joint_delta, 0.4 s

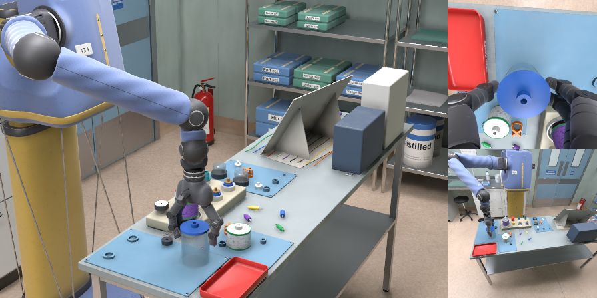R joints 103 44 -125 95 -64 7 -40, 796 -368 51, 0 0 -100, -100 1 0, 88, tips 0 -57 177, 15 54 178, -15 53 178. Torso joints 803. Base. Camera 1766 -1876 1052, -46 80 -38, 87 50 0

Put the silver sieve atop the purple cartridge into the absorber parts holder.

R505502501503496502500509t500497500i500505500m500505500 B500500500
